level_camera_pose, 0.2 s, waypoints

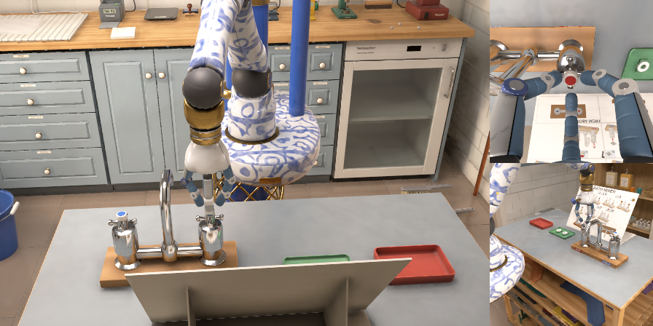R -78 606 866, 0 100 -1, 89 0 -45, 28, tips 0 -22 147, 19 11 147, -19 11 147. Base. Camera 1616, 0 51 86, 100 1 0
R481652467500600499589500455028t500500500i500500500m500500500 B500500500

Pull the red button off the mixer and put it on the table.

R480655467499600499590501456019t500504500i495498500m504497500
